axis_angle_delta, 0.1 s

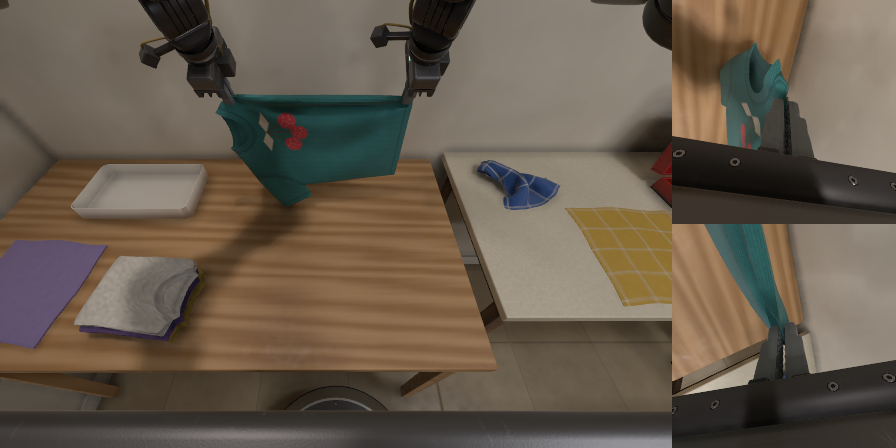R 711 -157 350, 46 0 -89, 89 0 46, 5. L 709 234 350, 46 0 -89, 89 0 46, 4. Base. Head 0 52. Camera 126 0 647, 61 0 -79, 0 -100 0

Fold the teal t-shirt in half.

right position: -1.8 0.0 -1.5; rotation: -0.06 1.00 0.01 0.9; gripper: 0.7
left position: -1.8 0.0 -1.4; rotation: 0.03 1.00 -0.08 0.6; gripper: 0.1
base: 0.0 0.0 0.0
head: -0.1 0.0
